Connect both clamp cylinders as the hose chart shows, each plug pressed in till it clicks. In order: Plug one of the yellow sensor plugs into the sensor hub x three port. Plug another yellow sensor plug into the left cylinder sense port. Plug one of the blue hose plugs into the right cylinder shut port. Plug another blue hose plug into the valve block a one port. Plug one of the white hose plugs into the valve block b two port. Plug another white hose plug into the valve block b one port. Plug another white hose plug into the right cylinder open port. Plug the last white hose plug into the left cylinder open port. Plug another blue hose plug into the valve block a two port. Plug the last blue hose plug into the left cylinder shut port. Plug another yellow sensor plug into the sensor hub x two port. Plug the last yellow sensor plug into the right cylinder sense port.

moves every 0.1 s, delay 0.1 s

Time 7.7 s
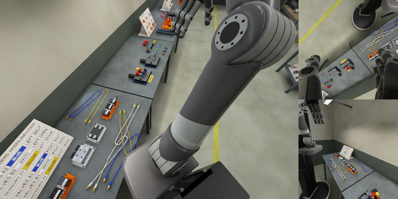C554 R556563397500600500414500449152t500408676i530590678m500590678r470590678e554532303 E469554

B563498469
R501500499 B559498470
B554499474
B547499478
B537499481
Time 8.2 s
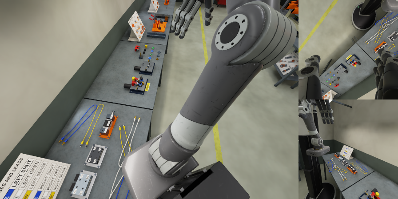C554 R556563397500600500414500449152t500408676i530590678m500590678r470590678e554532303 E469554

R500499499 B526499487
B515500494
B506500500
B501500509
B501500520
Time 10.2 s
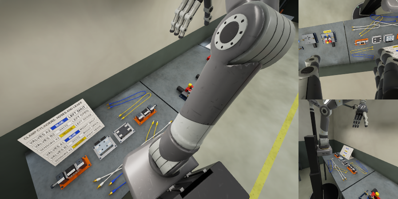C554 R555563397500600500414500449152t500408676i530590678m500590678r470590678e554532305 E469554

B504500543
R501500500 B503500533
B502500522
B502500511
R502500499
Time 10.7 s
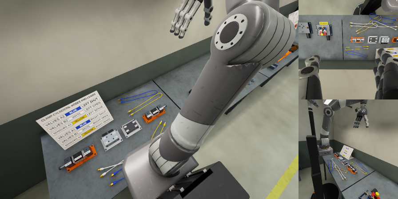C554 R555563397500600500414500449152t500408676i530590678m500590678r470590678e553532306 E469554

R501500500
hold
hold
B500500500 E503501
E521507
E549517
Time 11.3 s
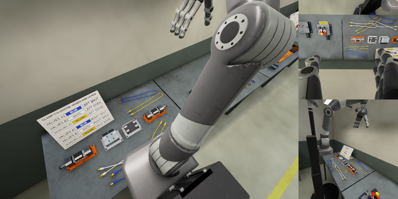C554 R556563397500600500414500449152t500408676i530590678m500590678r470590678e553532306 E469554

E575526
E584530
E571525
hold
hold
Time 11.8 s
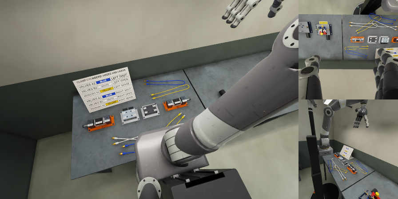C561 R609560371500600500402500482152t500408676i530590678m500590678r470590678e575530287 E489561

hold
hold
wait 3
Ri500501499r500501499
Ri500509496r500509496
Ri500517491r500517491
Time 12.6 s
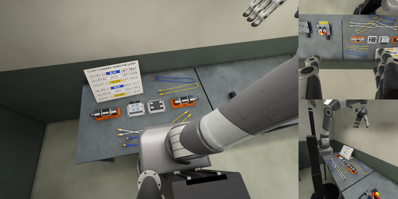C562 R618560364500600500401500488152t500408676i530591678m500590678r470591678e579529282 E493562

Ri500527485r500527485
Ri500521487r500521487
Ri500516489r500516489
Ri500506495r500506495
Ri500508493r500508493
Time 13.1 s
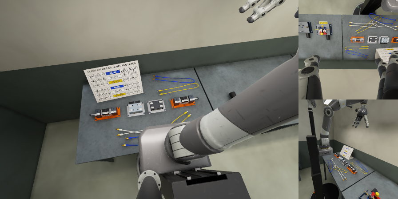C562 R618560364500600500401500488152t500407676i530619662m500590678r470619662e579529282 E493562

Ri500505496r500505496
R496500501t500507500m500494500
R486500504500502500500t500512500i500501499m500488500r500501499
R472502508499506500500t500511500m500489500
R458508512497514500500t500509499m500490499
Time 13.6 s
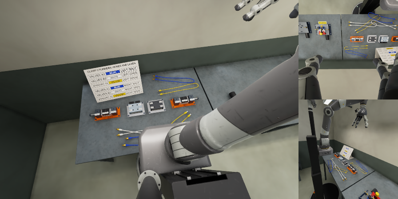C562 R616560365500600500401500490146t500414677i530624657m500583679r470624657e577529282 E493562

R452518514497519500500t500507499m500490499
R458533513497517500500t500507500m500489500e489495496
R467544510498513501500t500507500m500488500e495497494
R474551508499510501500t500507500m500488500e496498494
R476554507500508501500t500507500m500488500e497499495
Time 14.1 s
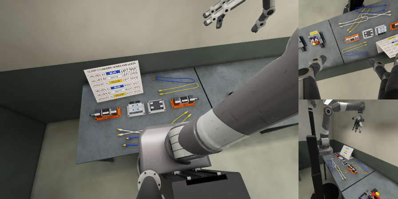C562 R593577372499600494402500520114t500427676i530625657m500564678r470625657e571526282 E493562

R476554507500507501500t500508500m500488500
R477554507500506501500t500508500m500488500
R479555507500506501500t500509500m500488495
R480556506501506501500t500510499m500488489
R480556506501505501500t500510499m500487483e514507509
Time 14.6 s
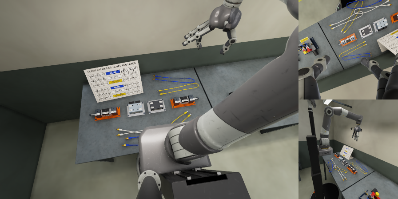C562 R580607376498600492406500533083t500438676i530625657m500545675r470625657e572527283 E493562

R479556506501504501500t500510500m500489487e518510513
R480557507501504501500t500510499m500490493e518511517
R480556507501505501500t500512492m500490498e517513520
R480556506500505501500t500512488m500495500
R480556506500505501500t500512484m500495500
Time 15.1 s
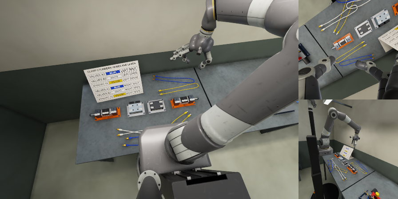C562 R569638379496600491409500543049t500454672i530625657m500527660r470625657e581533292 E493562

R480557506501505501500t500511488m500498500
R480557506501505500500t500509493
R480556506501505500500t500507498e512524532
R479556507501505501500t500506500
R480556507501505501500t500505501
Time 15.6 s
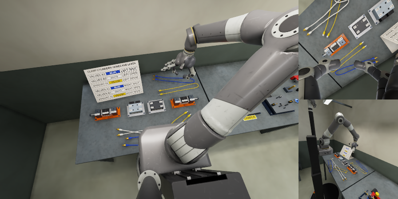C562 R557670382494599490415500552032t500470657i530625657m500524660r470625657e588544310 E493562

R479556506500506501500
R478555506500506501500
R477555507501507501500e498534534
R477555508501509501500
R477554508500510501500
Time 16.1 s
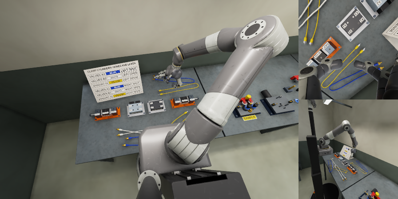C562 R547697386492599489421500561028t500474658i530625657m500524660r470625657e589561330 E493562

R476554507500510502500
R479552506500509502500
R488547504501506501500e493533521
R494539503e496529515
R498529501
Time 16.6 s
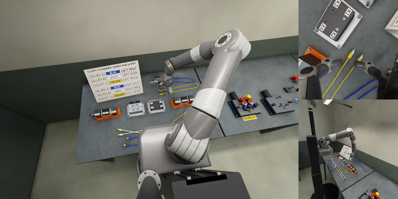C562 R535727389487599489433499574027t500474658i530625657m500524660r470625657e583581346 E493562

R500518500
R500508500
hold
hold
hold
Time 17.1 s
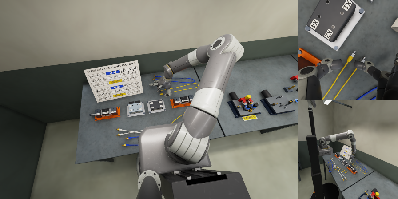C562 R535734389487599490433498574027t500474658i530625657m500524660r470625657e582588349 E493562

R499511502500501500500
R497521503500502500500
R497521502
R499514501
R500508500
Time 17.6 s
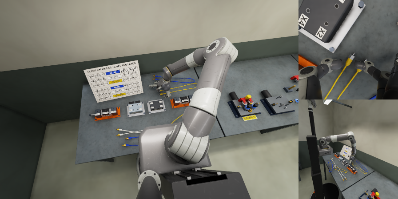C562 R534741390487599490434499575027t500474658i530625657m500524660r470625657e581593351 E493562

R501505499
R502504495
R504504490
R505504488
R504505489
